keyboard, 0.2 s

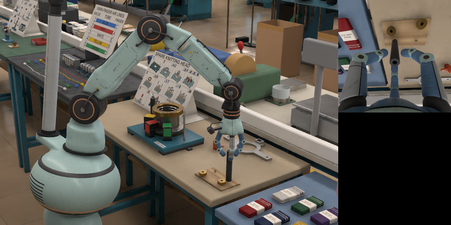R 220 821 1735, 0 100 0, 0 0 100, 35, tips 0 -26 146, 21 12 146, -22 13 145. Base. Camera 937, 0 35 94, 100 0 0

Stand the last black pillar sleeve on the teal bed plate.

> f12 s1 z2 thumb 0 -4 1 index 5 3 1 middle -4 2 1
